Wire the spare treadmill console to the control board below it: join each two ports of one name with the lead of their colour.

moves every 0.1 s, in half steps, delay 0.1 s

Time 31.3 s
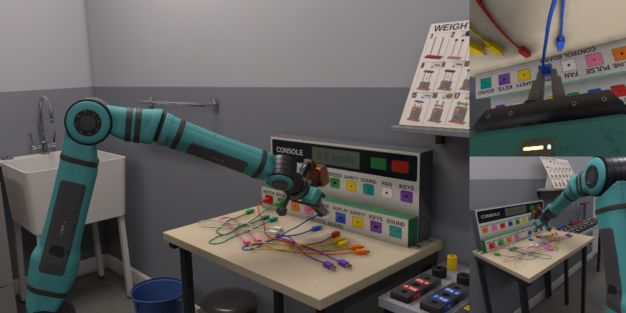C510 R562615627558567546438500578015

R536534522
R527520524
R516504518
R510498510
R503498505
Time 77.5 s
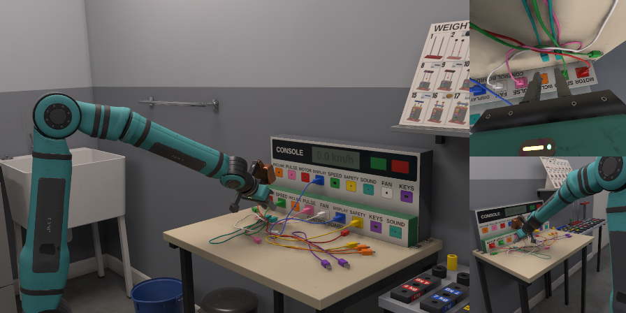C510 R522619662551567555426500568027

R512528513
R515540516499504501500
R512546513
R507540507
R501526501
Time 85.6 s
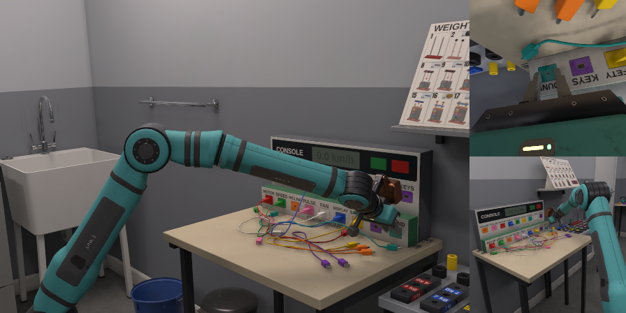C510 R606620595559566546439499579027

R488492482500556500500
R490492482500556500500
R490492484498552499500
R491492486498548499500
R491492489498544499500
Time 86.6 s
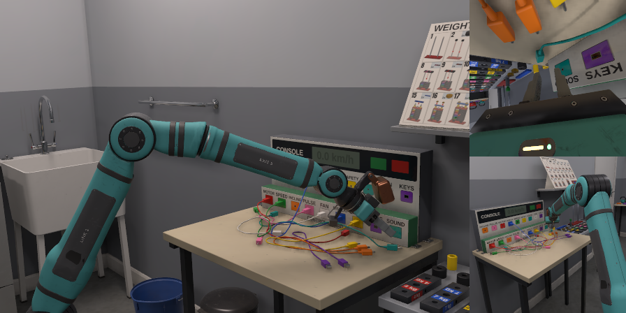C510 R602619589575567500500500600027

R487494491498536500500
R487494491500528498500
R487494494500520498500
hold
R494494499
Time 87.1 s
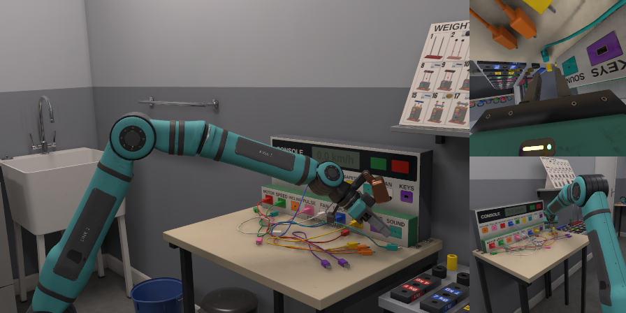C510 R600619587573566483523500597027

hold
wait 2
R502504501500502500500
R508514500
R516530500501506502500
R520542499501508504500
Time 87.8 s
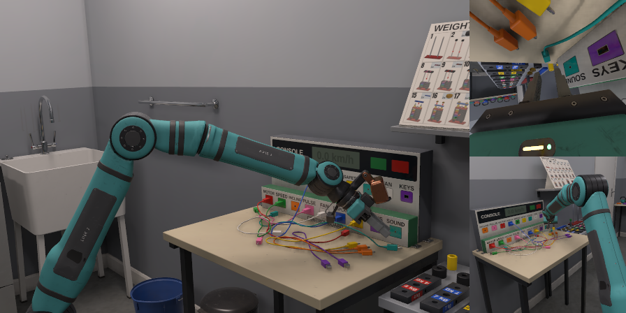C510 R600619587572566481526500597027

R516546500501508502500
R508540500
R502526499
R497516499
hold
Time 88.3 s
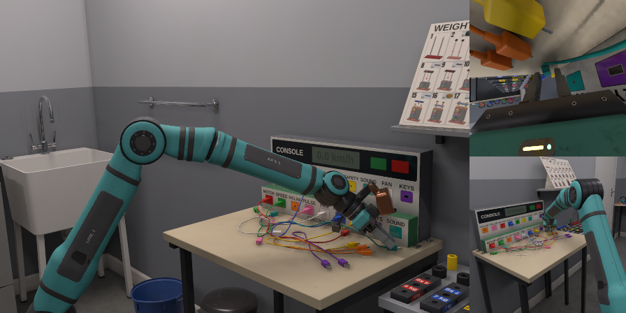C510 R603628587571567478530500595027

R498500501
hold
R499496503500500500473
R498496501
hold
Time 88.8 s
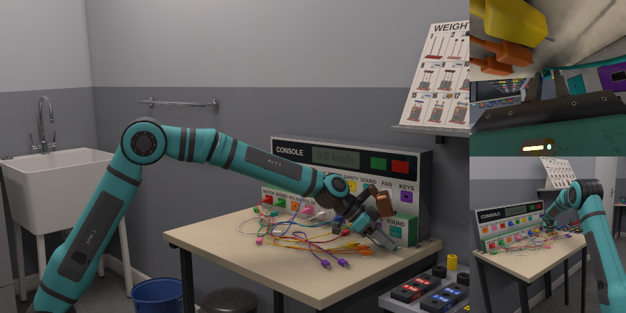C510 R603629587570567478530500595013

hold
R498494501
R498482501
R498468501
R496456501
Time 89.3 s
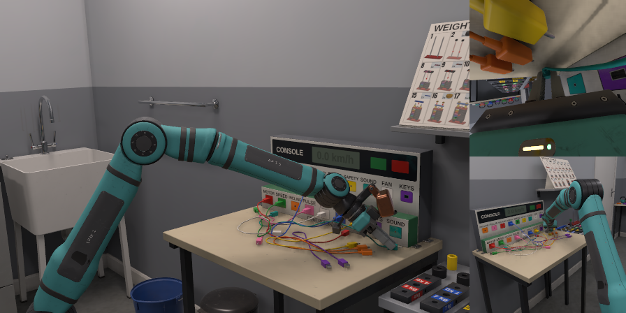C510 R604628586570567478530500595013

R496452501
R498462501
hold
hold
hold
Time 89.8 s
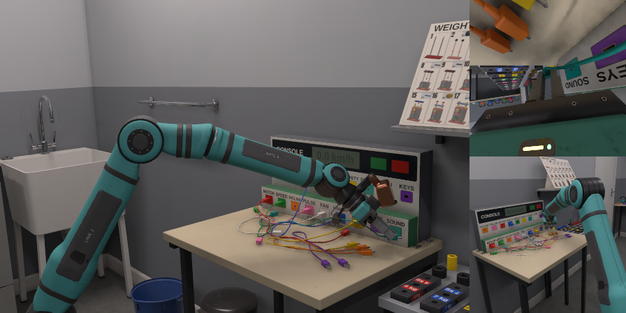C510 R604621587570567478530500595013

hold
R496496501500496500500
R494496502500492500500
R494496502500482500500
R495496504500474500500
R495496503502466499500
R493496506502462500500
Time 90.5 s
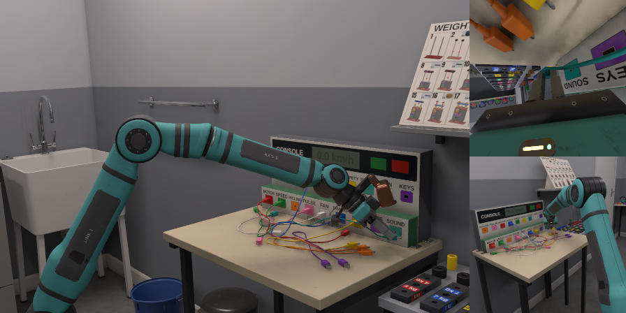C510 R603621587572568484522500598013

R492496503502460500500
R494498505500462500500
R494496504500464498500
R494496504500464498500
R494496506500462498500
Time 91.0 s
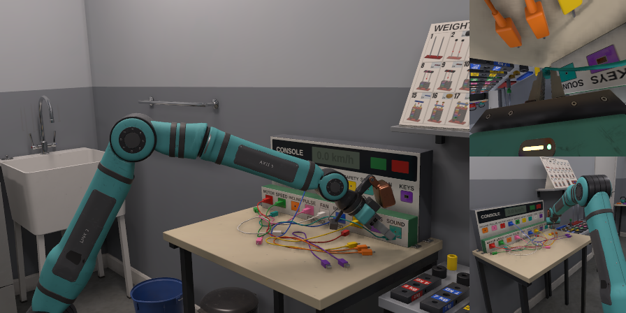C510 R602621587573568504495500600013

R493496505500460500500
R491496507500456500500
R490496508500450500500
R489496509501444498500
R490496511501440498500
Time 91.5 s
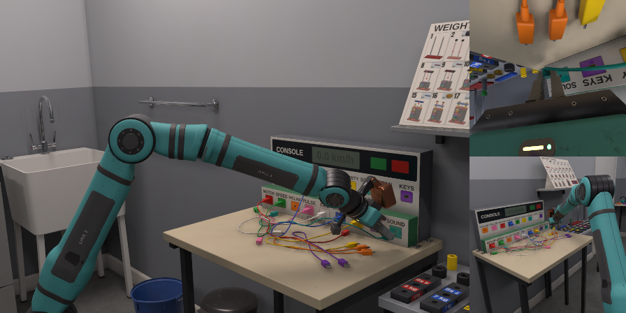C510 R601621588569568525466500594013

R495496515501448498500
R503494515501464498500
R504496515500480500500
R504496511
R502496507
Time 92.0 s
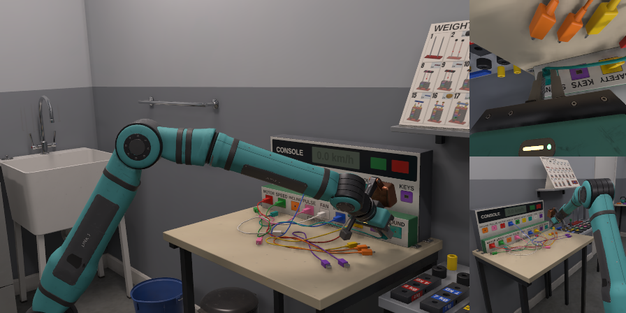C510 R601621591558567546438500578013

hold
hold
hold
R503496505
R510496510500498500500
R514496514
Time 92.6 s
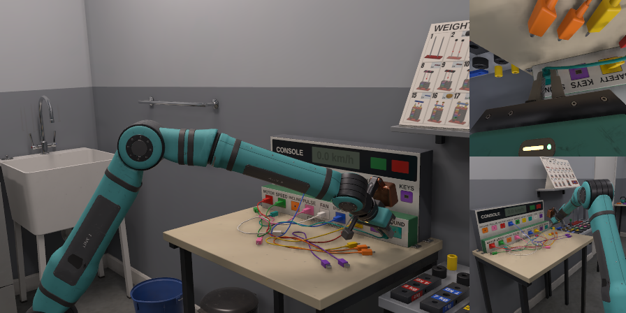C510 R601621592557567547437500577013

R515496513
R514496514
R516498516501500498500
R519498518503500497500
R522500521504500495500
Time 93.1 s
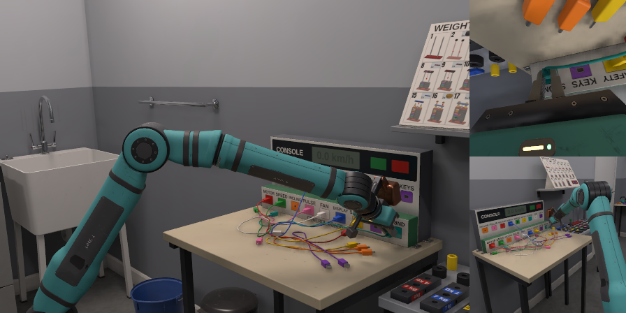C510 R604621594556568547436500577013

R518500515504502495500
hold
R506498505500502497500
R497496497
R496496499500500500500
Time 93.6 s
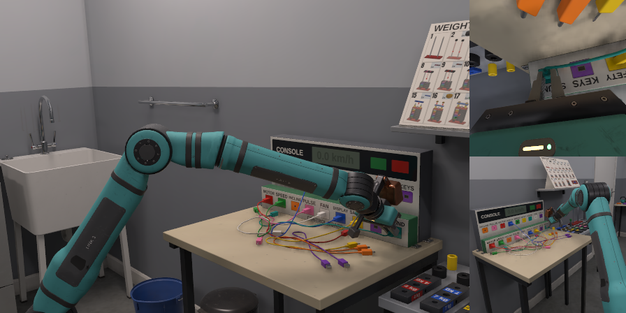C510 R606621596557567548436500577013

R496496499500500500500
hold
hold
hold
R497496500500500500514
hold
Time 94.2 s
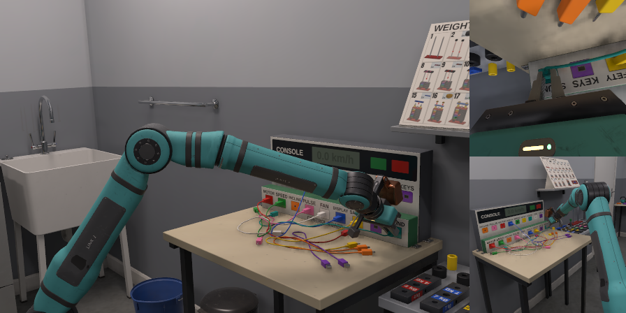C510 R606621596557567547436500577013

hold
hold
R496492499
R491484495
R479468491
R463450485
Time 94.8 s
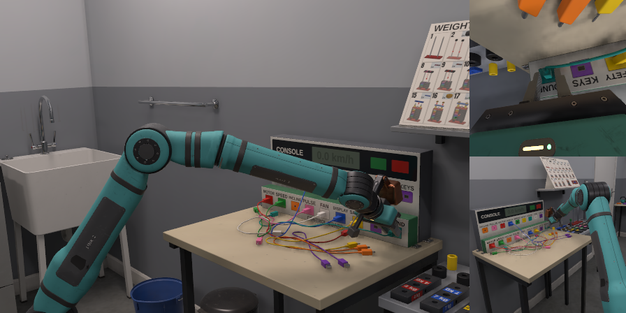C510 R606621595557567547436500577027

R439442488500498500500
R409446503
R390460526500496500500
R381476551500494500500
R390496574500492500500
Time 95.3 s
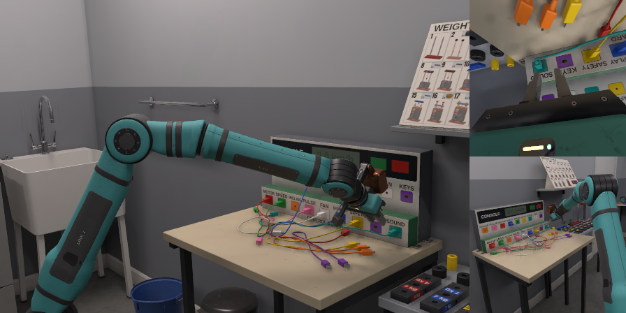C510 R592611594557567548435500576027

R409516596500492500500
R434526605500494500500
R456532606
R472528586500496500500
R483520563
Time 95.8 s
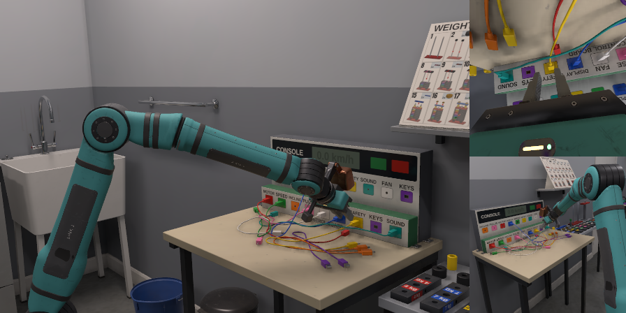C510 R575614613555567551432500573027

R490512537
R493504519
hold
hold
hold
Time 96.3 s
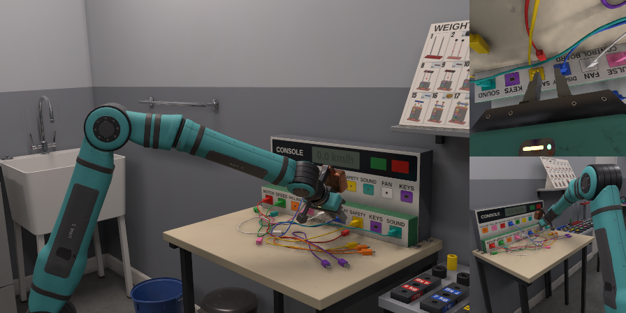C510 R573617621554567551431500573027

R500506503500500500495
R503518506
R510538507500498500500
R517550508500496500500
R521548507
R520538505
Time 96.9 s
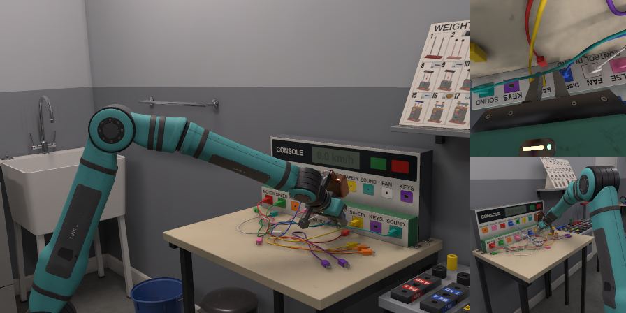C510 R574623622553567552430500572022

R514524503
R509518503500500500479
R507518504
hold
hold
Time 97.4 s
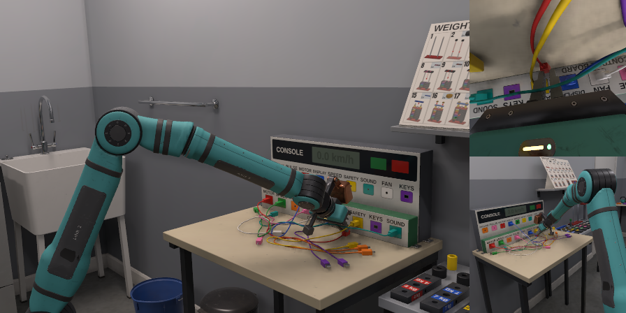C510 R577626623554566553430500571000

hold
R496514499
R489508497
R483494500
R479478502
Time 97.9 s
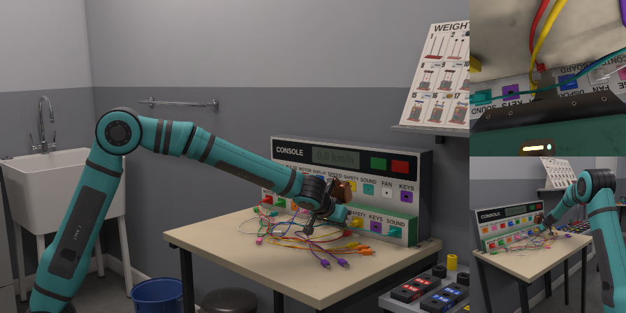C510 R576626623553566553430500571000

R484456504
R487438504
R493448501
hold
hold
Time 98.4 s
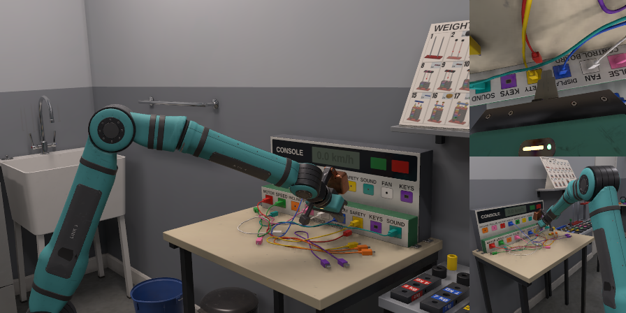C510 R574619624553567552430500571000

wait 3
R496496501
hold
hold
R496496501496500496523
R494496500491500492500
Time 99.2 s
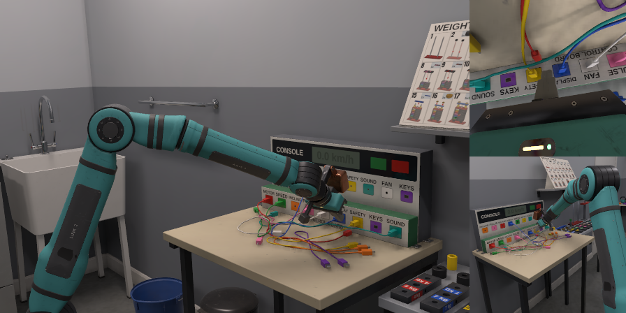C510 R574618624553567552430500571000

R494494497483500483500
R494494497476500476500
R496496496470500471500
R496496499470500471500
R494496497476500476500
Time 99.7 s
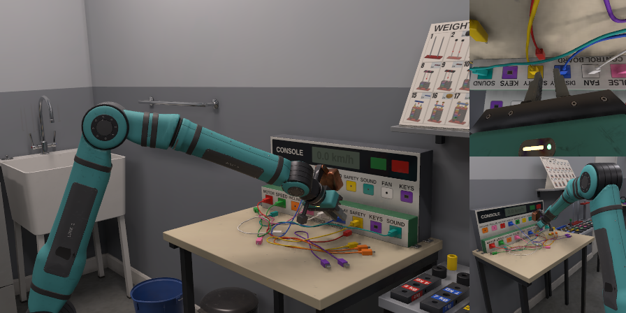C510 R573618623562566542431520570023

R494496497483500483500
R496498499490500490500
hold
hold
hold
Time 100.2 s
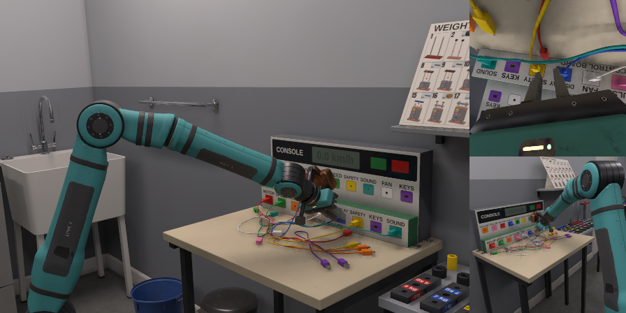C510 R573618623569563536434534567023

R500502500
R501510499
R506518497500498500500
R508524497
R510526499
R510524499500498500500
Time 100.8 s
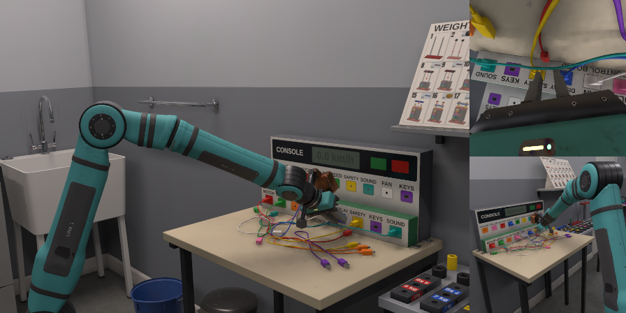C510 R574620622569563537433534566023

R510520501
R510518501
R511518503
R513518504
R513520504
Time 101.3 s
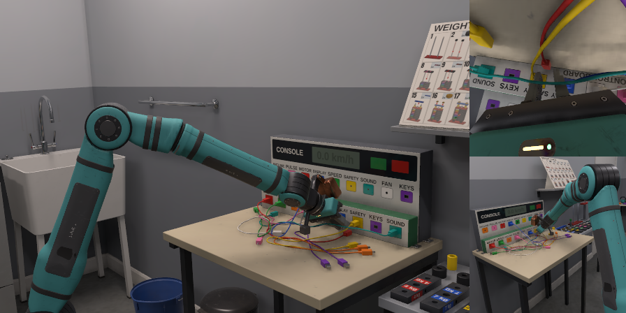C510 R576625622569563537433534566023

R511520506500500503496
R507518510503500506500
R501518516508498511500
R496518518523498525500
R490518521536498538500
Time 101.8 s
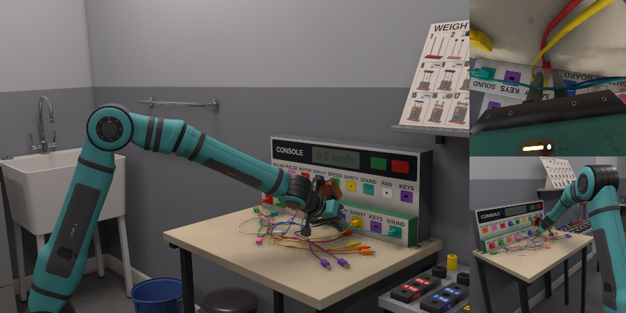C510 R577626622569563537434533567019

R494518520537498542500
R497516517530496535481
hold
R496518504510498513500
hold
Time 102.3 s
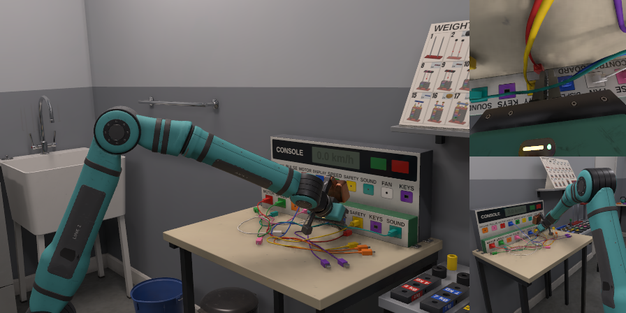C510 R576626624554566552429503570000

R496516504
R493512501
R490506499
R487494496
R486478491
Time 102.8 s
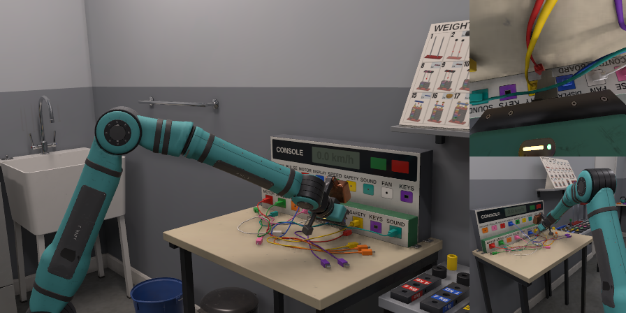C510 R576626625554565553429501570000

R489456491
R493438496
R494450500
R497472500
hold
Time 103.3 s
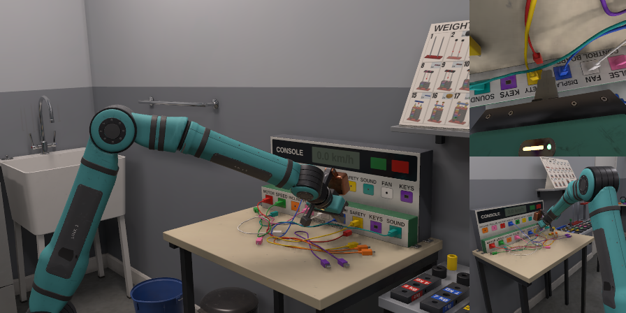C510 R575619623552567553429500570000

hold
hold
R496500501497500497523
R494504500493500493500
R494510497480500480500
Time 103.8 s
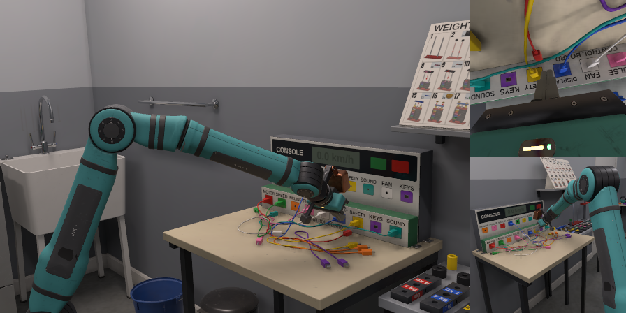C510 R575618623552567553429500570010

R497514494469500469500
R500518494464500463500
R503520494466500466500
R507524496478500477500
R511524497
